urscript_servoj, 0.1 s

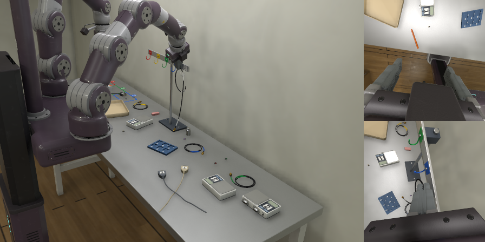R joints -26 38 6 73 27 34 91, 582 130 361, 36 46 -81, 91 1 41, 2. L joints 27 1 3 122 0 54 -27, 315 321 375, 0 0 -100, 0 -100 0, 94. Torso joints 842. Base. Camera -267 -1168 819, 51 75 -43, 84 -55 3
servoj([-0.4561, 0.6577, 0.1040, 1.2663, 0.4692, 0.5924, 1.5863]) # right
rq_move(251) # right
servoj([0.4787, 0.0107, 0.0530, 2.1363, 0.0004, 0.9415, -0.4788]) # left
rq_move(0) # left
set_torso([0.842])
set_base([0.000, 0.000, 0.0000])

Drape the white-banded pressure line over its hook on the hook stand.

servoj([-0.4786, 0.6677, 0.1231, 1.2764, 0.4834, 0.5462, 1.5839]) # right
rq_move(255) # right
